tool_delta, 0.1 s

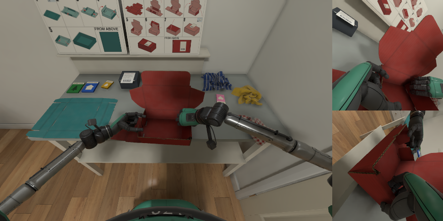R 110 509 368, 22 83 51, -98 17 14, 25, tips 16 34 123, 22 76 125, 4 73 125, -13 70 121, -27 72 109. L -115 488 350, 98 20 -4, -4 0 -100, 42, tips 20 -8 125, 18 -85 126, 6 -44 72, -10 -41 64, -21 -39 58. Base. Head 0 45. Camera 1361, 0 75 66, 100 0 0

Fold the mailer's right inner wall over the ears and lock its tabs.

R499497501501500499485t500532485i499475493m501481493r500501500l500500500 L494501502500500499504t494502499i497497499m500500499r500500500l500500500 B500500500
